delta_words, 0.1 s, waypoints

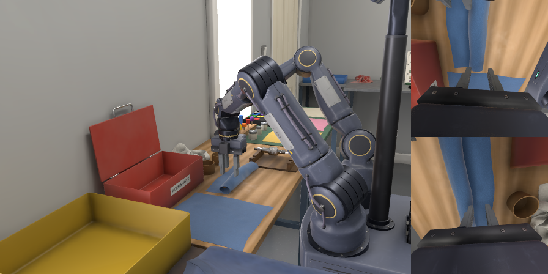R 79 512 1360, 0 100 0, -89 0 46, 26. L 64 483 1221, 0 100 0, 89 0 -46, 38. Camera 560, -1 28 96, 100 4 0

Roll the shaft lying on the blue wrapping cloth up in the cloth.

R right 1 up 8 tipaway 0 open 7 L right 0 tipaway 0
